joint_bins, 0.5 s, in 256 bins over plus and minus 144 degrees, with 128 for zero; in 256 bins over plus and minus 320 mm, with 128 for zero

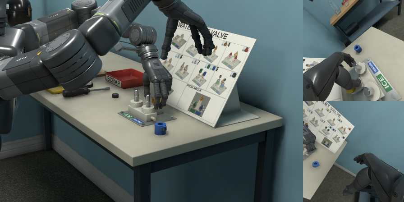R joints 125 48 -81 89 -85 84 -158, 542 -220 282, 0 0 -100, 92 38 0, 96, tips 15 -12 123, 21 106 124, 4 106 125, -13 107 122, -28 104 102. L joints 115 38 -107 98 113 -47 -15, 511 63 57, -3 0 -100, -37 93 1, 49, tips 15 -15 124, 24 -80 125, 6 -78 125, -10 -40 66, -22 -39 59. Torso joints 196. Camera 261 -1452 564, 15 94 -31, 99 -16 1

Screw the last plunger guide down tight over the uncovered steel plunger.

128 128 128 128 128 128 128 255 128 128 128 128 128 128 128 128 128 128 128 128 128 128 128 129 128 127 132 126 129 133 128 128 128 128 128 129 128 128 128 128 128 128 128 128 128 128 128
